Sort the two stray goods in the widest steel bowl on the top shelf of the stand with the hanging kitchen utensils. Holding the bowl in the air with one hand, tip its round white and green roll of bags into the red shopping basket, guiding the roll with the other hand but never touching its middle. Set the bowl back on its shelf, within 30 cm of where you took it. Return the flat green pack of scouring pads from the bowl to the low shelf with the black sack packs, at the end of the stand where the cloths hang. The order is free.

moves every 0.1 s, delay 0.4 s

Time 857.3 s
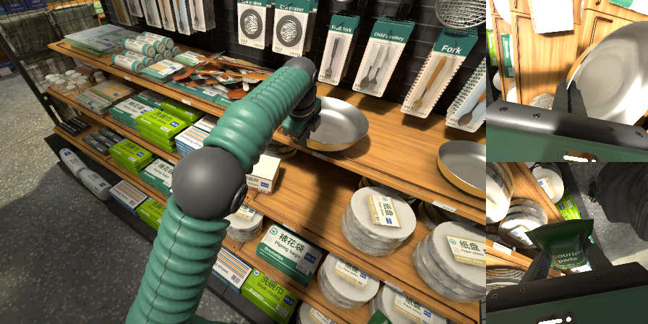C545 R591677269461580546424500435057e593558199 L552616385525592532558460571003e496562298 E534545

L502507503501500500527
L500503501
hold
L499499500
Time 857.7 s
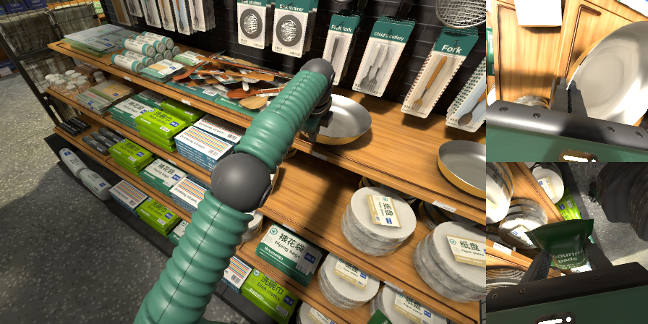C545 R591677269461580546424500435057e593558199 L559621393523591534553459574003e502570305 E534545

hold
hold
hold
hold
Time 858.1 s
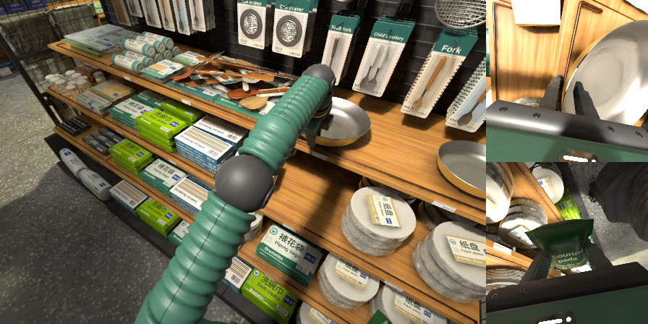C545 R591677269461580546424500435057e593558199 L560622394523591534553459574030e502571306 E534545

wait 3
L497495498
L496489496
L494480492
L490474487
L484473479
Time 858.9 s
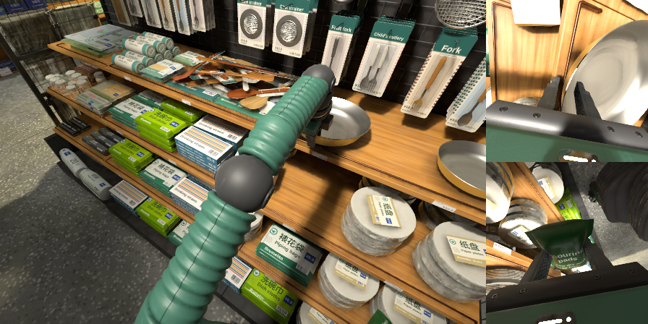C545 R591677269461580546424500435057e593558199 L560622394523591534553459574030e502571306 E534545

L479476471
L474485464
L471497459499500500500
L470508457498500499500
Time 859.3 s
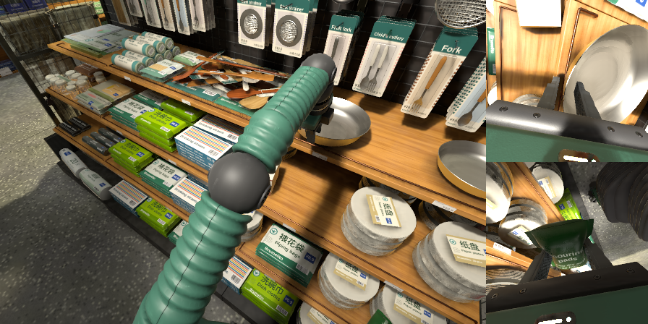C545 R591677269461580546424500435057e593558199 L557614390523591534553459574030e500567303 E534545

L470517458496500499500
L472526462494500499500
L476532465492500499500
L478536467491500499500
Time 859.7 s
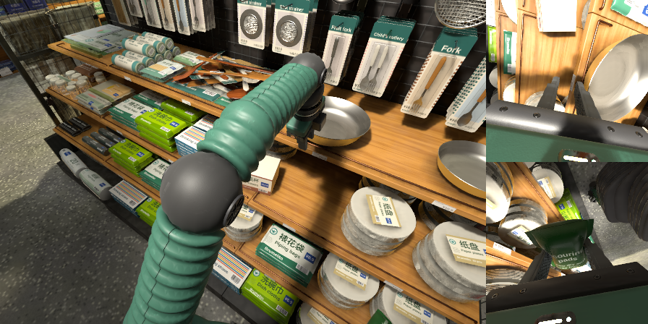C545 R591677269461580546424500435057e593558199 L547610375524591534553458574030e490553287 E534545

L478538468491500498500
L478538469491500498500
L479537469491500498500
L479537469492501498500
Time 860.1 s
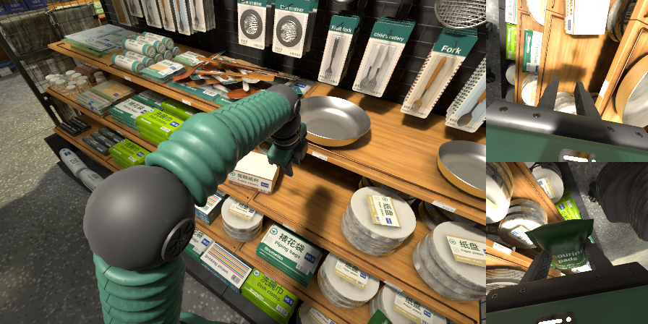C545 R591677269461580546424500435057e594558200 L536622359526593527552463577030e479546275 E534545

L479537469492501498500
L479537469492500498500
L480536471492500497500
L482531475493500498500
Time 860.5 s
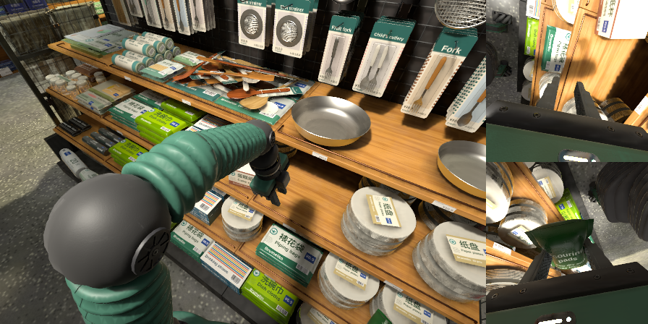C545 R591677269461580546424500435057e594558200 L526641344530594514551471581030e474544271 E534545

L485524479494500499500
L490516486496500499500
L494509491
L497503496499500500500
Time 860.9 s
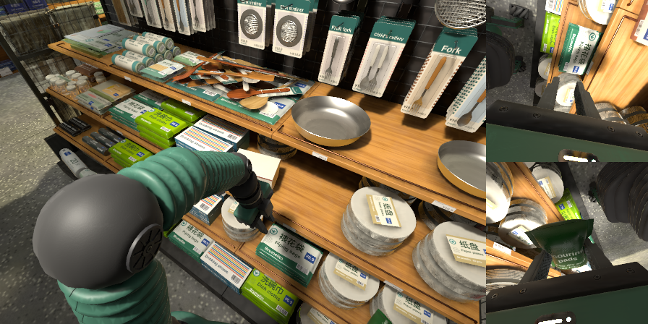C545 R591677270461580546424500435057e594558200 L519655333533594505551478583030e473544271 E534545

hold
hold
hold
hold
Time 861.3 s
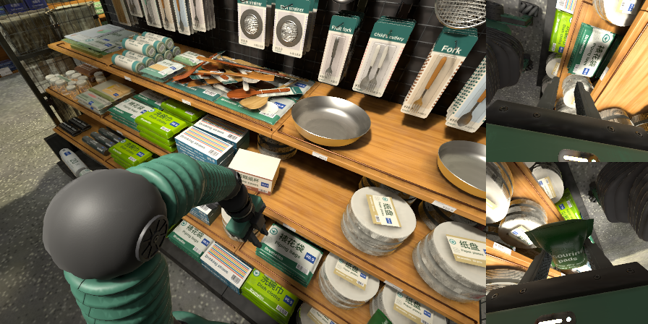C545 R591677270461580546424500435057e594558200 L516661328534594500550481584030e473545273 E534545

hold
B500501500
B500505500
B499511500
B499517500
B499523499
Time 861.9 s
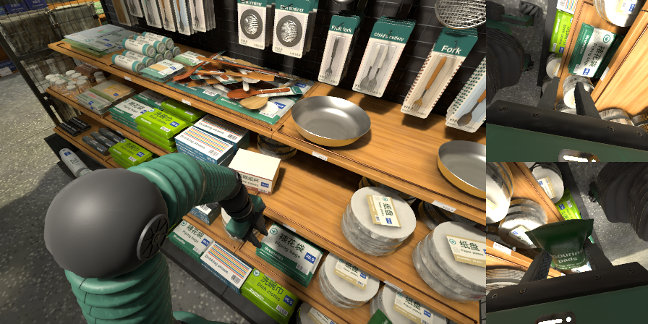C545 R591677270461580546424500435057e594558200 L516661328534594500550482584030e473545273 E534545

B499529499
B498535500
B498540500
B498544499
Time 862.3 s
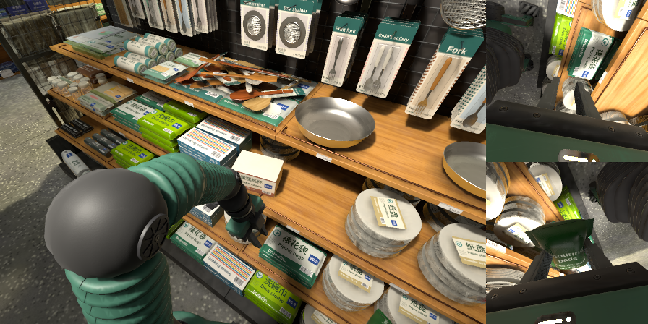C545 R590677270461580546424500435057e592558201 L515661329534594500551482584030e472545274 E534545

B497549499
B497553499
B497557499
B497561499
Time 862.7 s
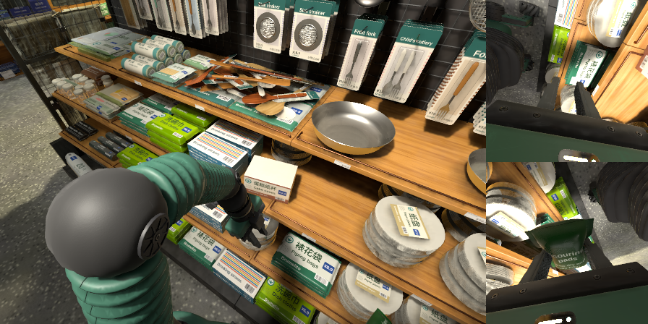C545 R590677270461580546424500435057e595558199 L515661329534594500550482584030e475545273 E534545

B497564499
B497566499
B496568499
B496570499
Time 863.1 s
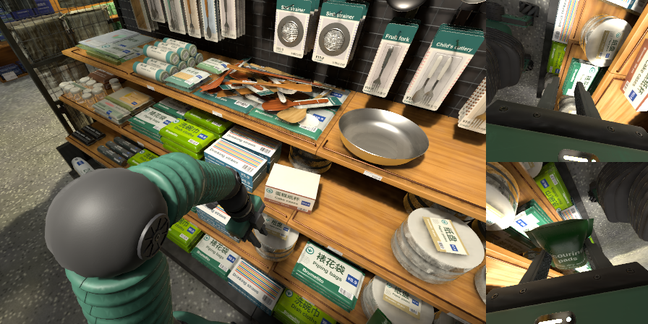C545 R590677270461580546424500435057e593558200 L515661328534594500551482584030e472545274 E534545

B496572499
B497572499
B497572499
B496571499
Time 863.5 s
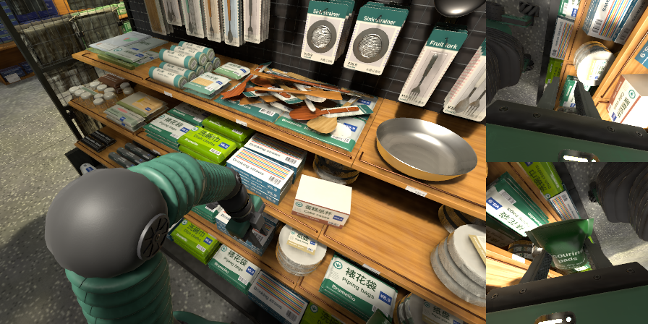C545 R591677270461580546424500435057e593558200 L515661328534594500550482584030e473545274 E534545

B496570499
B496569499
B497567499
B497564499
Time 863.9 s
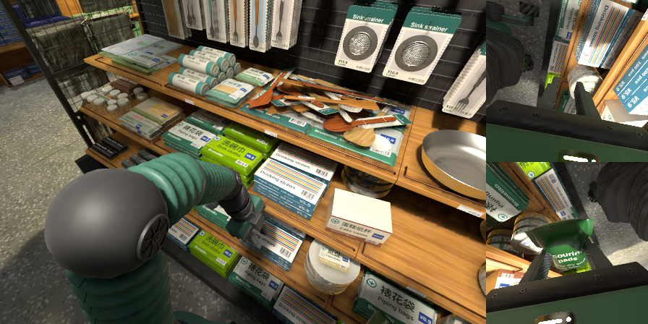C545 R591677269461580546424500435057e594558199 L516661328534594500550482584030e473545273 E534545

B497561499
B497558499
B497554500
B497549500
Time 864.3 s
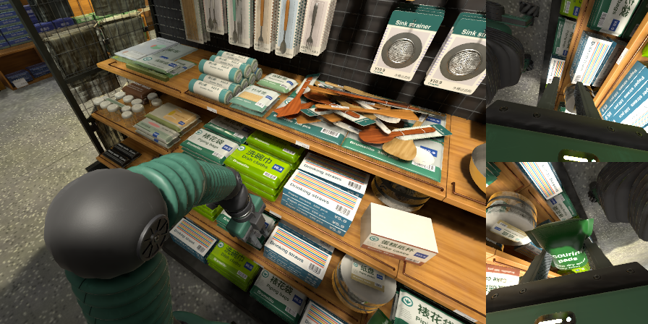C545 R591677269461580546424500435057e594558199 L516661328534594500550482584030e474545273 E534545

B498545499
B498540499
B498535499
B498530500
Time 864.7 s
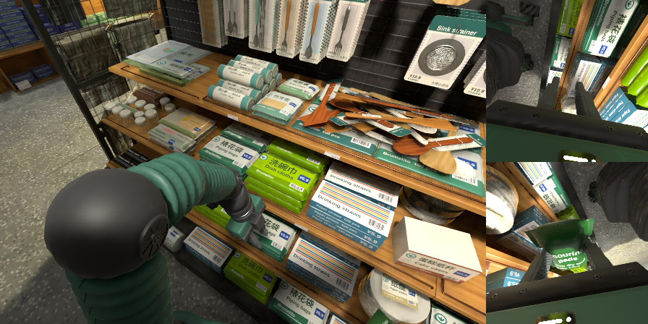C546 R591676269461580546424501435057e594558199 L516661328534594500550482584030e474545272 E534545

B499524500
B499518500
B499512500
B500506500
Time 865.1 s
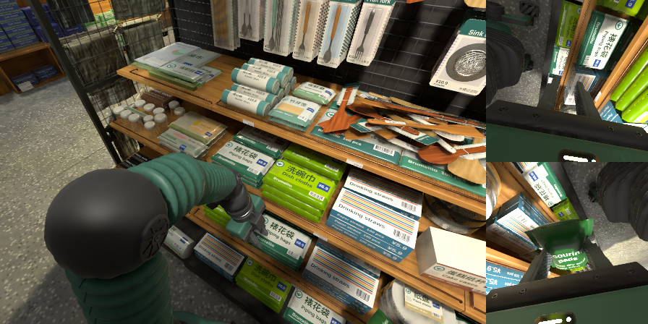C545 R591676269461580546424501435057e594558199 L516661328534594500550482584030e474545273 E534545

B500503500
B500505500
B500510500
B501515499
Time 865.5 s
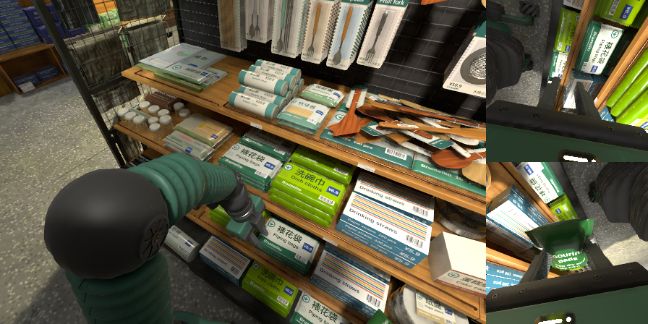C546 R592676269461580546424501435057e595558199 L516661328534594500550482584030e475545272 E534545

B501520499
B501526500
B501530500
B501534499
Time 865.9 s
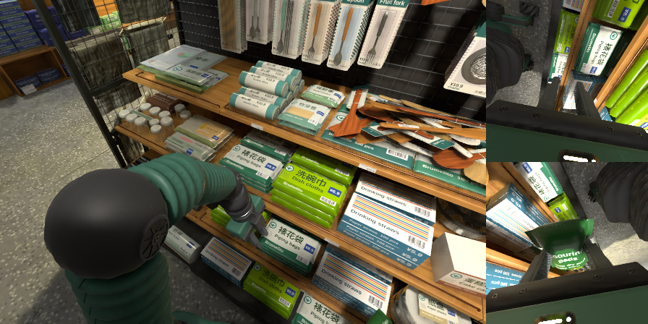C545 R591677270461580546424500435057e593558200 L515661328534594500551482584030e472545274 E534545

B501539499
B501543499
B501547500
B501551500
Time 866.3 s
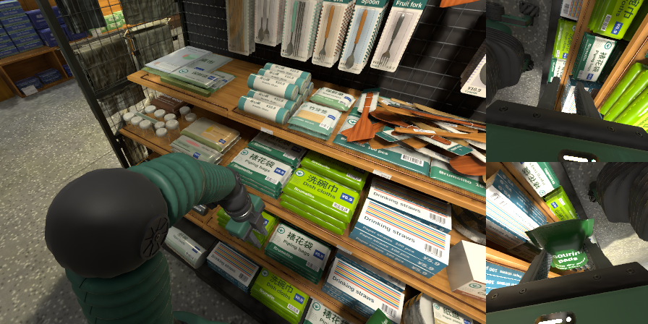C545 R590677270461580546424500435057e594558199 L515661328534594500550482584030e474545273 E534545

B501555499
B502558499
B502561499
B502563499
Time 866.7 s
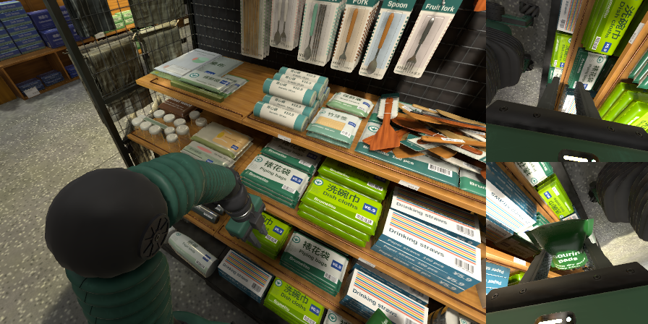C545 R590677270461580546424500435057e593558200 L515661328534594500550482584030e472545274 E534545

B501566499
B501568499
B502570499
B502571499
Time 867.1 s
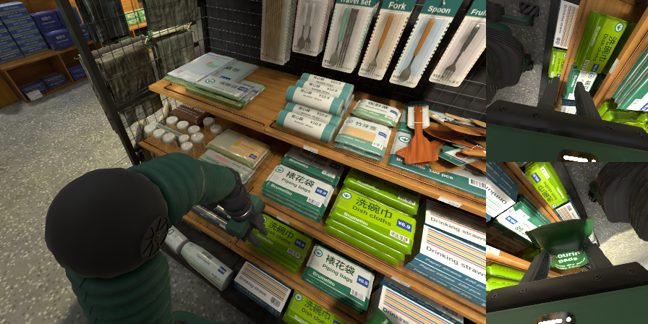C545 R591677270461580546424500435057e593558200 L515661328534594500550482584030e473545273 E534545

B502572499
B502573499
B502573499
B502573499
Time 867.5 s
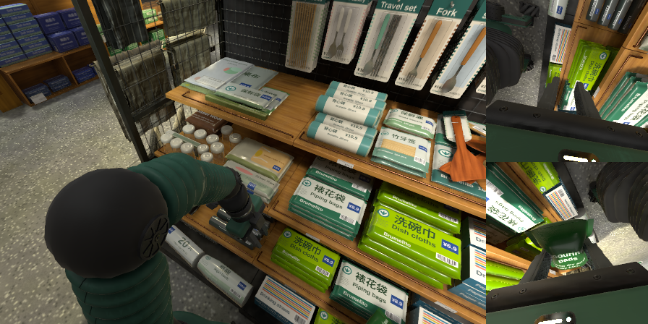C545 R591677270461580546424500435057e596558198 L515661328534594500550482584030e476545271 E534545

B502573499
B502572499
B502571499
B502570499
